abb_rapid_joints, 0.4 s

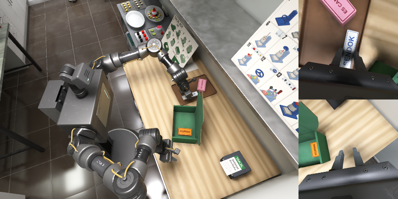R joints 121 35 -118 127 -70 -14 5, 534 -255 153, 48 -6 -88, -11 -99 0, 29. L joints 102 18 -119 81 -64 -6 -6, 668 218 46, 34 13 -93, 35 -94 0, 34. Torso joints 697. Base. Camera 489 -530 1183, -9 53 -84, 100 2 -9
T_ROB_R: MoveAbsJ [121.0,34.6,-117.9,126.7,-70.5,-13.9,5.2], vmax, fine, tool0;
T_ROB_R: g_MoveTo 28.5;
T_ROB_L: MoveAbsJ [102.3,18.0,-119.1,81.2,-64.4,-5.9,-6.2], vmax, fine, tool0;
T_ROB_L: g_MoveTo 34.1;
Set_torso [696.5];
Set_base [0.0,0.0,0.0];

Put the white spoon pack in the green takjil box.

T_ROB_R: MoveAbsJ [121.0,34.7,-117.9,126.7,-70.4,-13.9,5.1], vmax, fine, tool0;
T_ROB_L: MoveAbsJ [111.1,22.3,-114.9,94.6,-69.3,-2.4,-7.2], vmax, fine, tool0;
T_ROB_L: g_MoveTo 31.1;
